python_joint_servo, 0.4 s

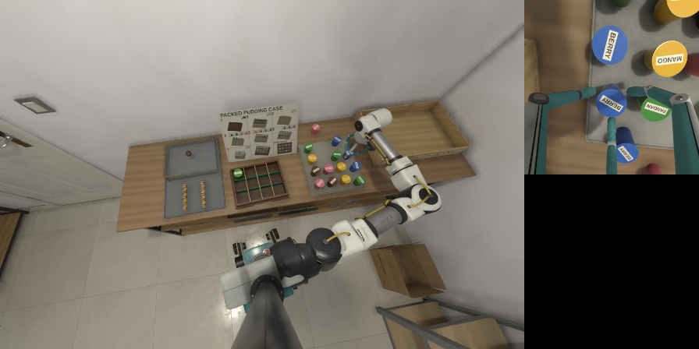R joints 76 89 -73 91 89 -88 -55, 441 -680 57, 0 0 -100, 54 84 0, 59, tips 0 -36 199, 31 17 199, -31 18 199. Torso joints 299. Base. Camera 98 -31 980, 38 -12 -92, -32 -95 -1
arm.servo_j([1.323, 1.560, -1.279, 1.595, 1.559, -1.531, -0.960])
arm.gripper.move(0.059)
arm.move_thumb(0.000, -0.036, 0.199)
arm.move_index(0.031, 0.017, 0.199)
arm.move_middle(-0.031, 0.018, 0.199)
torso.move(0.299)
base.move(0.000, 0.000, 0.000)

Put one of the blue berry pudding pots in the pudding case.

arm.gripper.move(0.047)
arm.move_thumb(0.000, -0.029, 0.199)
arm.move_index(0.025, 0.014, 0.199)
arm.move_middle(-0.025, 0.014, 0.199)
